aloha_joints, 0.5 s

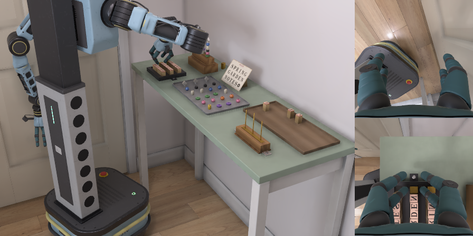R joints 59 51 -79 121 67 -60 89, 408 -59 871, 16 44 -88, 94 -34 0, 26, tips 19 -21 131, 19 21 131, -19 21 131, -19 -20 131. L joints -47 22 -11 64 -153 15 43, -46 348 465, 0 0 -100, 70 71 0, 112, tips 19 66 131, 19 -66 131, -19 -66 131, -19 66 131. Torso joints 693. Base. Camera -991 -1531 1626, 63 62 -47, 69 -72 -1
[-0.818, 0.379, -0.184, 1.109, -2.673, 0.260, 0.745, 1.00, 0.019, 0.066, 0.131, 0.019, -0.066, 0.131, -0.019, -0.066, 0.131, -0.019, 0.066, 0.131, 1.033, 0.887, -1.386, 2.120, 1.170, -1.052, 1.552, 0.23, 0.019, -0.021, 0.131, 0.019, 0.021, 0.131, -0.019, 0.021, 0.131, -0.019, -0.020, 0.131, 0.693, 0.000, 0.000, 0.000]

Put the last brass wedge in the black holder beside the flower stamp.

[-0.818, 0.378, -0.183, 1.108, -2.674, 0.260, 0.745, 1.00, 0.019, 0.066, 0.131, 0.019, -0.066, 0.131, -0.019, -0.066, 0.131, -0.019, 0.066, 0.131, 1.169, 1.097, -1.238, 2.249, 1.414, -1.146, 1.612, 0.22, 0.019, -0.020, 0.131, 0.019, 0.021, 0.131, -0.019, 0.020, 0.131, -0.019, -0.021, 0.131, 0.693, 0.000, 0.000, 0.000]
